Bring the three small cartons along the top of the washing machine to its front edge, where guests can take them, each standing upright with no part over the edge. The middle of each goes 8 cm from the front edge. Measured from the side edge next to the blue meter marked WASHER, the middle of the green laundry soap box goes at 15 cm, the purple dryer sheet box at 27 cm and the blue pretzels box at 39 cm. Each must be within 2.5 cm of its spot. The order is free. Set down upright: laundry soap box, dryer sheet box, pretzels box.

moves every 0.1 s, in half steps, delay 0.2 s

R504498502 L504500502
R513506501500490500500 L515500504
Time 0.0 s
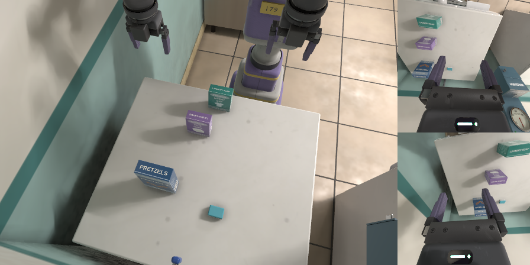C565 R472623361500600500596500473068e469587416 L549613344500600500596500473068e604576354

R529518499500474500500 L536498506
R540524498500466500500 L550498508
R542524497500464500500 L554500510
R540522498500462500500 L551500509
R540522498500462500500 L550498508
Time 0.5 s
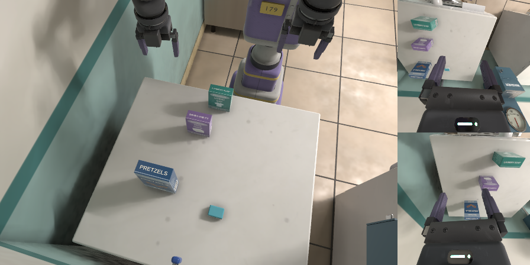C565 R478628360500600500600500492068e469588415 L557613345500600500596500473068e610576354

R542524497500464500500 L551498509
R542522497499464498500 L551500509
R542522497499464498500 L551500509
R542522497500464500500e510494476 L553498508e542508517
R542522497500462500500e511492475 L553498508
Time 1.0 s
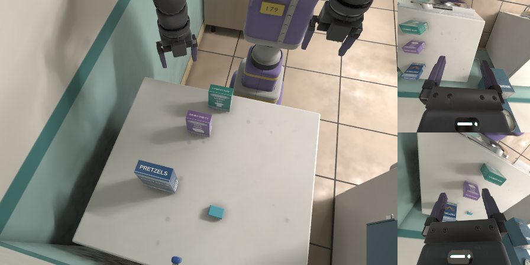C565 R489634359500600500596500528068e469589412 L570613347500600500596500473068e623579356

R540522498500462500500 L551500509
R539524496500464500500 L549500509
R539524496500464500500 L548500507
R539524496499464498500 L534500505
R538524497499464498500
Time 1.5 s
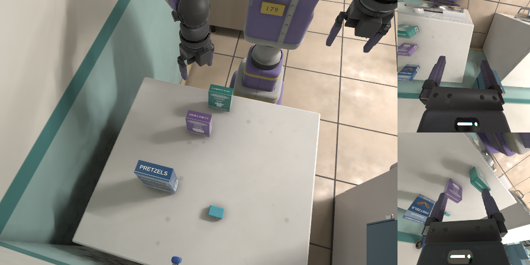C565 R500641357499600500580500559068e471588406 L584613349500600500596500473068e635582361

R536526498500462500500 L502498503
R536528498500464500500
R535530497500464500500
R533530498499462498500e516504471
R527534500499464498500
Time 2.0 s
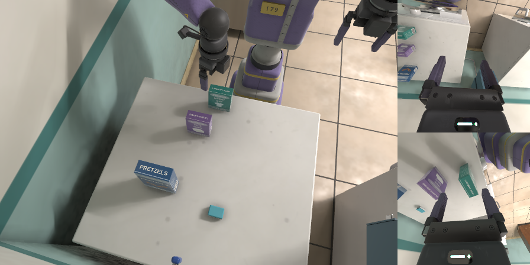C565 R510649355500600500555500584068e474589398 L587613349500600500596500473068e638584363

R520538500500464500500
R513530501500474500500
R506512501499488498500
hold
hold
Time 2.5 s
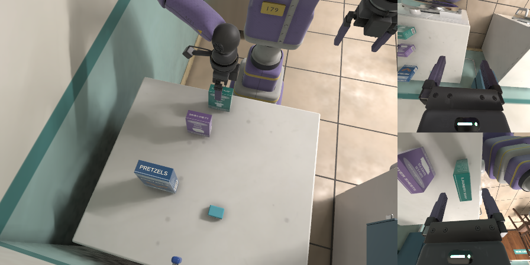C565 R516658355500600500528500596068e478592391 L587613349500600500596500473068e638584363

hold
R500498503
R501498504 L500498503
R499498506 L499498506
hold
R500498503
hold
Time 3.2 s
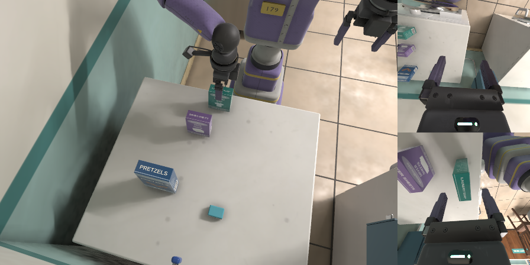C565 R516658355500600500527500596068e477592392 L587613349500600500596500473068e638584363

hold
R500518503
R498546504500500503500
R497558502
R498556501
R500540503
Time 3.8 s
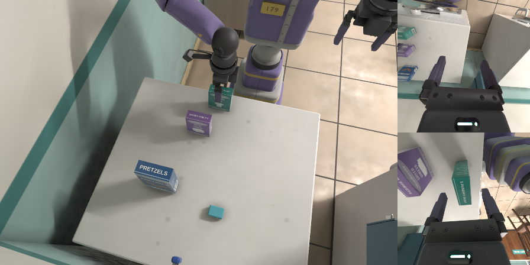C565 R516662355499600500527500596068e477595391 L587613350500600500596500473068e638584363

hold
hold
R500498503500500500460
hold
hold
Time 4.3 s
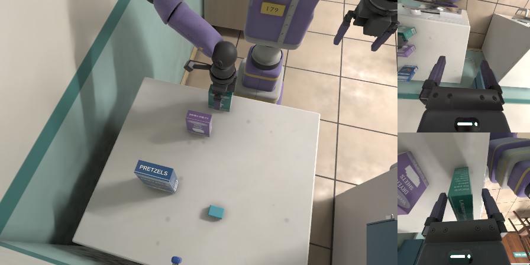C565 R516671355499600500527500596068e478599388 L587613350500600500596500473068e638584363

hold
hold
hold
hold
R503488500
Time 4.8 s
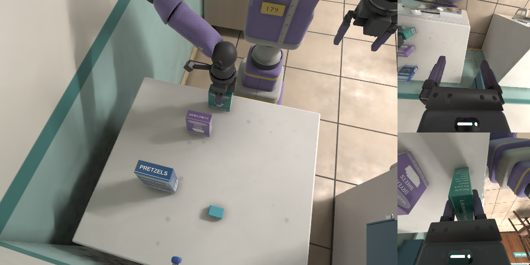C565 R515671355499600500527500596030e478599388 L587613350500600500596500473068e638584363

R509474499
R521468492
R538470485e528478474
R535478487e527486476
R516490495e512496489
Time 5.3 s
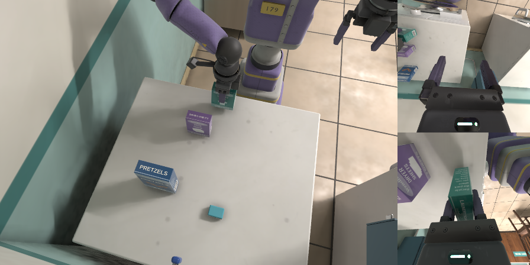C565 R519666353499600500527500596030e479597387 L587613350500600500596500473068e638584363

L500498503
hold
R500498503
hold
R509498499
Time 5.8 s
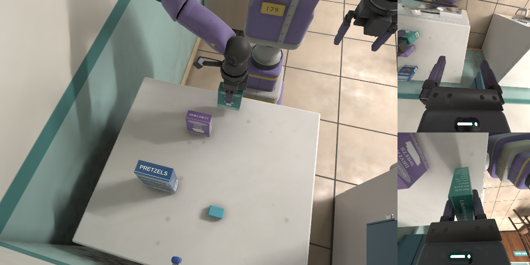C565 R522664352499600500527500596030e483595384 L587613349500600500596500473068e638584363

R538496485
R569496469
R585498460
R589500460
R586504462499502498500e584514456
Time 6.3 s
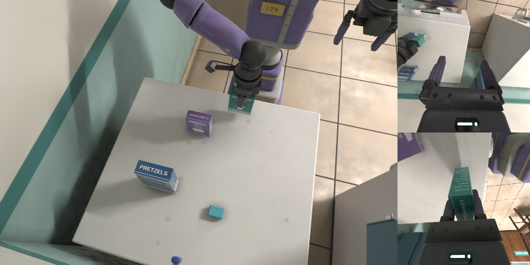C565 R533664347499600500527500596030e489595379 L587613349500600500596500473068e638584363

R575512467
R551524478
R526532491
R509528499
R501518502
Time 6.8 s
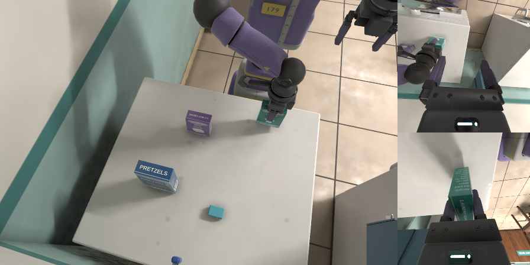C565 R552668337499600501528500596030e509600368 L587613349500600500596500473068e638584363

R500508503
hold
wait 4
R497498502
R495498504
hold
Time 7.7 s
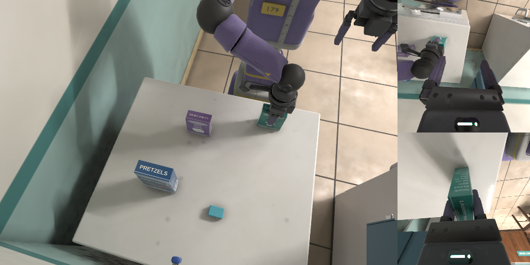C565 R553672337499600500528500596030e510603367 L587613349500600500596500473068e638584363

hold
R500500503500500500516
hold
hold
hold
R498498504500500500523
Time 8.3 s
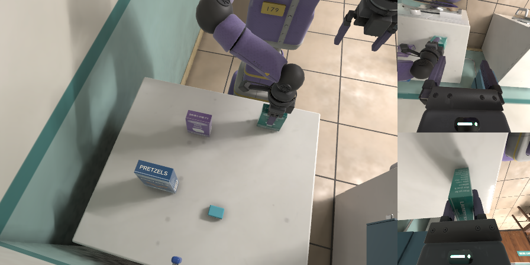C565 R552671337499600500528500596030e510603368 L587613349500600500596500473068e638584363

R498476504
R498442504
R477430502
R440440499e455468520
R412458498e441474528
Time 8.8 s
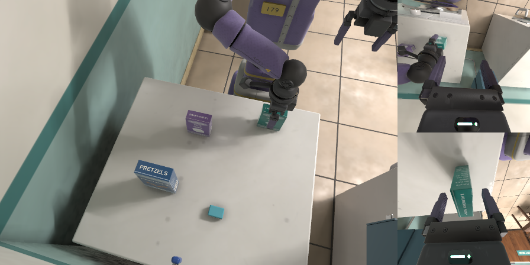C565 R552666337499600500528500596068e509600368 L587613349500600500596500473068e638584363

R400474496
R396482497
R396488497
R396494497
R396498497e460508529
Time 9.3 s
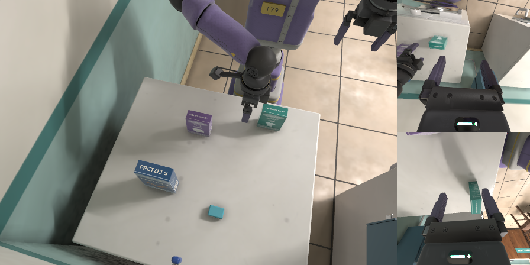C565 R530655336500600500528500596068e493594376 L587613349500600500596500473068e638584363

R398508495e466512528
R403518496498498501500e473518520
R431518501
R470510502500500503500
hold
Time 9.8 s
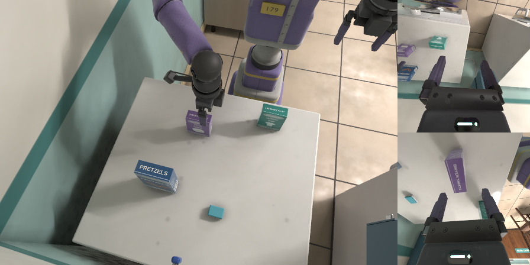C565 R503656334500600500527500596068e481597385 L587613349500600500596500473068e638584363

hold
hold
hold
hold
hold
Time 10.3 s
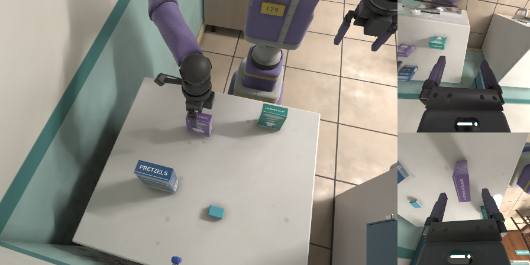C565 R499657334499600500527500596068e480598386 L587613349500600500596500473068e638584363

hold
R503528500
R503556500
R501562502502500499500
R500552503
R500530503
hold
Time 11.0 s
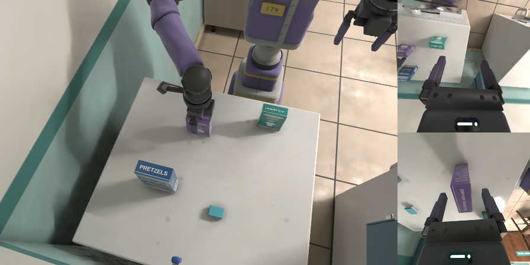C565 R499667333500600501527499596068e481603384 L587613349500600500596500473068e638584363

hold
R501498504497500500460
hold
R500498503500500500500
hold
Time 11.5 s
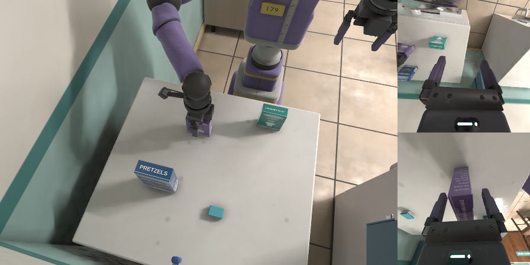C565 R499671333500600500527500596065e481605384 L587613349500600500596500473068e638584363

hold
hold
R501496504
R506484505
R513470508
R527466517
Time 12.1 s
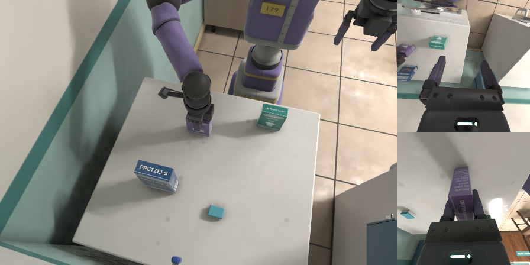C565 R499671333500600500527500596030e481605384 L587613349500600500596500473068e638584363

R538470522e506478498
R527482517
R510494507
hold
hold
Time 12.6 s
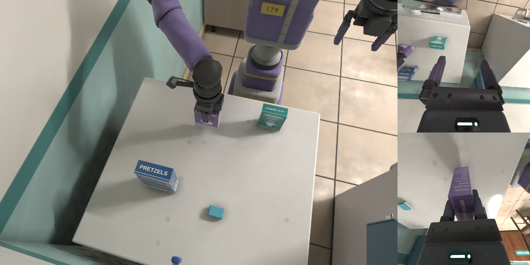C565 R506664336500600500527500596030e481600385 L587613350500600500596500473068e638584363

R534496520
R569494537
R578500542
R572512537
R548526525
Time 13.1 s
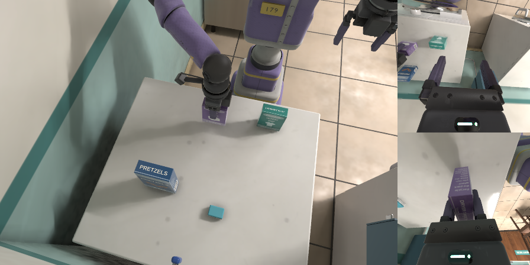C565 R513664340500600500527500596030e482599384 L587613349500600500596500473068e638584363

R522532514e514512485
R508528507
R501518504
R501508504
hold
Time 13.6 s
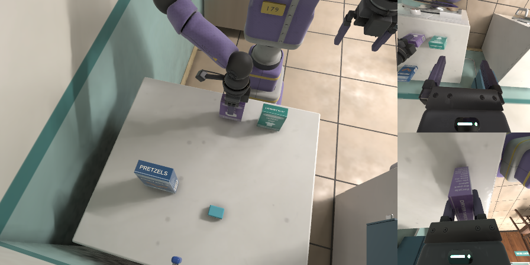C565 R524670345500600500527500596030e486600380 L587613349500600500596500473068e638584363

hold
hold
R500500503500500500516
hold
hold
hold
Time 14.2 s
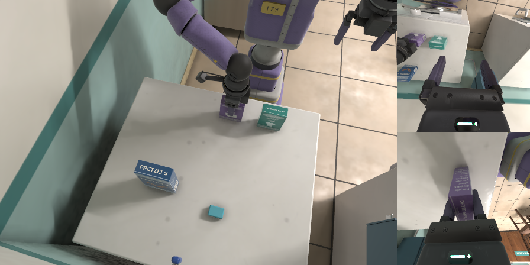C565 R524671345500600500527500596036e486601380 L587613349500600500596500473068e638584363

R500480503500500500522
R500446503
R483426490497500502500
R457430465489502505500
R437440444481502509500
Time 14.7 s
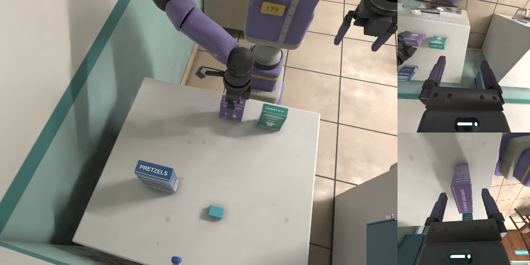C565 R524664345500600500527500596068e485598381 L587613349500600500596500473068e638584363

R424450434475502513500e495482511
R419458430472502516500e497484510
R418462428469502518500
R418464428469504518500
R418466428469504518500
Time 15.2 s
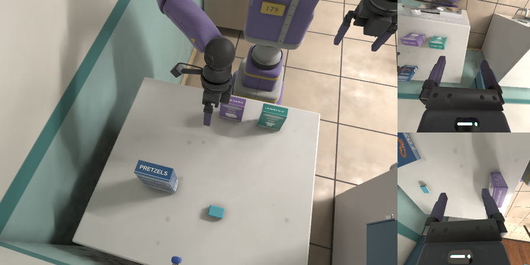C565 R505649328489597480528522593068e483592385 L587613349500600500596500473068e638584363

R417468427469502518500
R416470425469502518500
R419478426469504518500e520514476
R424490427469504518500
R443494445475502516500
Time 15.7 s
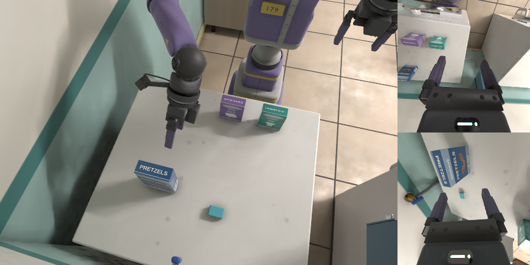C565 R483641307474585455524551582068e483594385 L587613349500600500596500473068e638584363

R474498477487500509500
hold
R501498504
hold
R499518496
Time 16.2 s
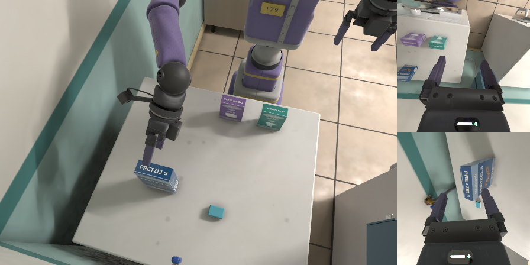C565 R473641298467576444520564574068e486597381 L587613350500600500596500473068e638584363

R495552484
R494572478498502501500
R494574478
R500552497503500498493
R508518531512500496500
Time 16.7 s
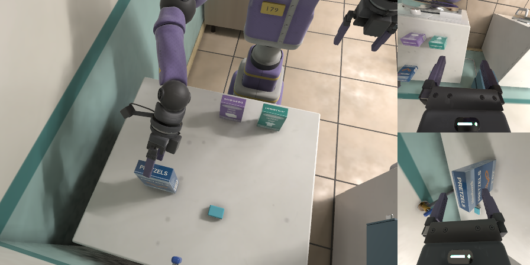C565 R472652293466575444521564574068e490604376 L587613349500600500596500473068e638584363

R512502551516500495495
R512506551521500495500
R510514537521500495487
R508520524521500495500
R506516515516500495500
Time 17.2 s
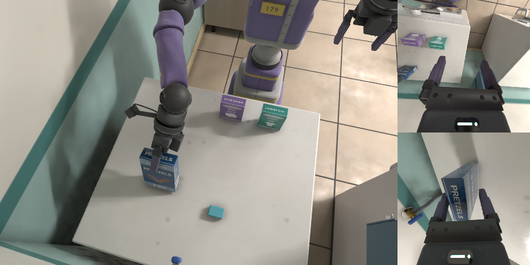C565 R473658300469584455523553582050e489607377 L587613350500600500596500473068e638584363

R504506509508500497500
R500500507
R500498507
R502498506500500500488
hold
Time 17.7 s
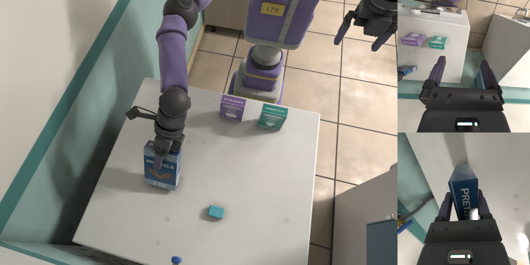C565 R474661302472588463524544586044e491608375 L587613349500600500596500473068e638584363

R502498506
R500498507500500500497
R503490510502500499500
R505476516504500499500
R510468527509500499500
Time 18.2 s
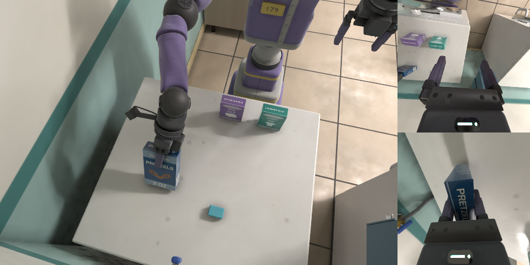C565 R474661302472589463524544587033e491609375 L587613349500600500596500473068e638584363

R516468545515500497500e485466513
R516476545512500496500
R509488526506500498500
hold
hold
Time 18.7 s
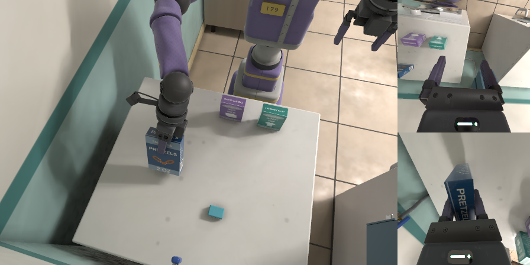C565 R477654310474592471525536590033e487601379 L587613350500600500596500473068e638584363

hold
R516496545510500497500
R530494585521502495500
R536492600524502492500
R537494602526500491500
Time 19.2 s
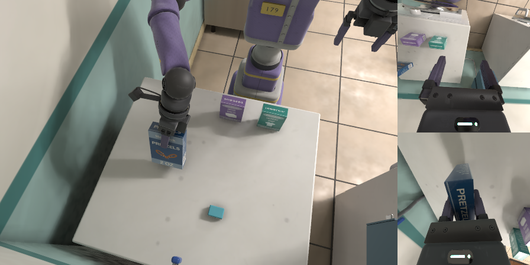C565 R479654315475594477526530592033e485600381 L587613349500600500596500473068e638584363

R537498599529500492500e480486530
R537502599527500493500e483486527
R536506597521500495500e481492529
R533512590516500495500
R523522565
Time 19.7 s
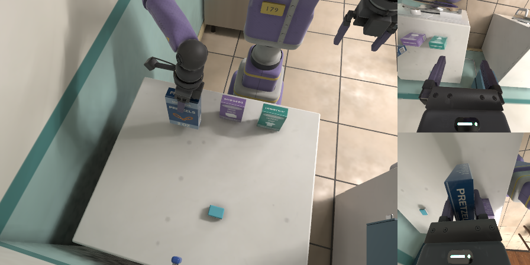C565 R490654342482598499527506596033e476595392 L587613349500600500596500473068e638584363

R513530538
R507528517
R503518508
R501508504
hold
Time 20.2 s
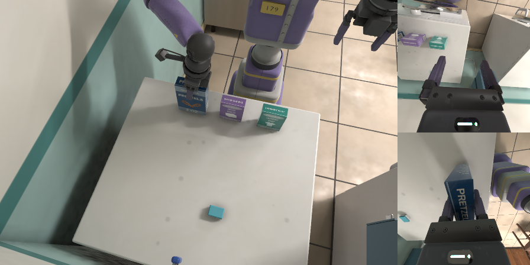C565 R494660353483598504527501596033e473597397 L587613350500600500596500473068e638584363

R502502503
hold
R502502503500500500517
hold
hold
hold
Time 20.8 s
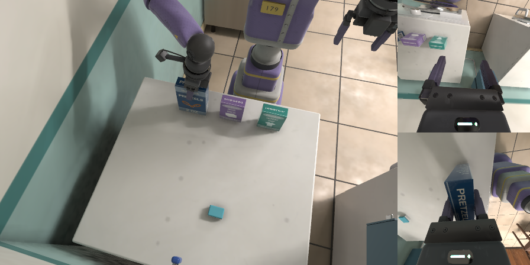C565 R494661354483598504527501596039e473597397 L587613350500600500596500473068e638584363

R500494503500500500518
R500464503
R501430504
R505410514490500503500e497460530
R507402527479500505500
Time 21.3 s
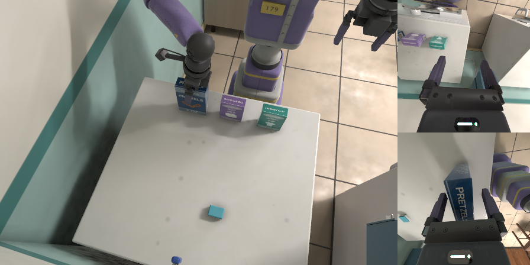C565 R494658354483598504527501596068e472596397 L587613349500600500596500473068e638584363

R509412540476500508500
R511432546476500508500
R510462530484500505500
R503486510
hold
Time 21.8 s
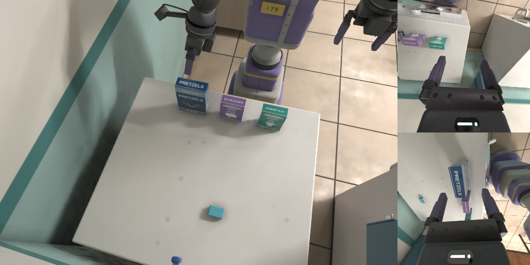C565 R496635361478597487527519594068e470588410 L587613350500600500596500473068e638584363

R501500502
hold
hold
hold
hold
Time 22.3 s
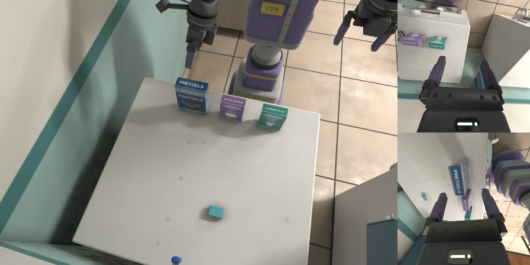C565 R496634362478596485527521594068e469588411 L587613349500600500596500473068e638584363

hold
hold
hold
hold
hold
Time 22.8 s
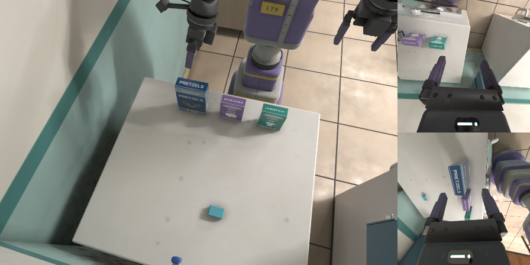C565 R496634362478596485527521594068e469588411 L587613349500600500596500473068e638584363

hold
hold
hold
hold
hold
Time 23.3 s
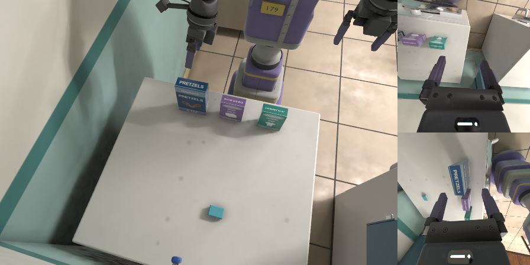C565 R496634362478596485527521594068e469588411 L587613350500600500596500473068e638584363

done
